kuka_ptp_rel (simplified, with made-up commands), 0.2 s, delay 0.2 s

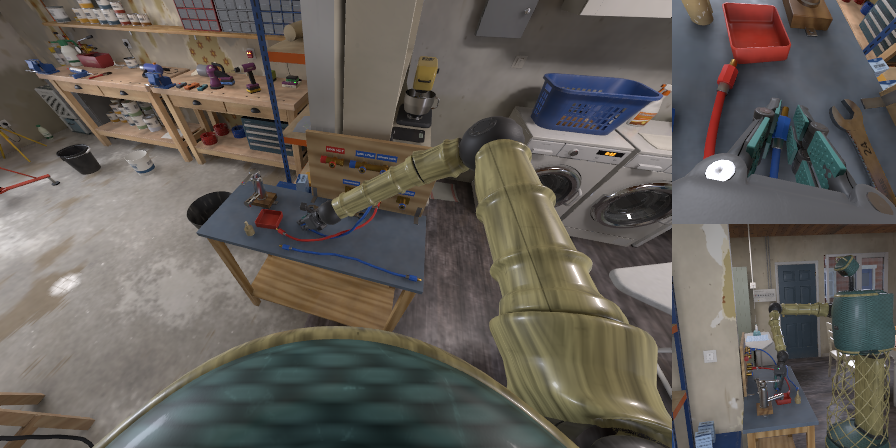R joints 98 15 47 99 -151 -22 -96, 782 139 890, 44 52 -73, 77 -64 0, 20. Torso joints 778. Head 0 49. Camera 129 0 1624, 66 0 -75, 0 -100 0

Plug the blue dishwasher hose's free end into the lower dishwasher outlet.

PTP_REL {A1 0.27, A2 0.26, A3 0.65, A4 0.85, A5 0.65, A6 -2.45, A7 1.21}
GRIP(0.0)
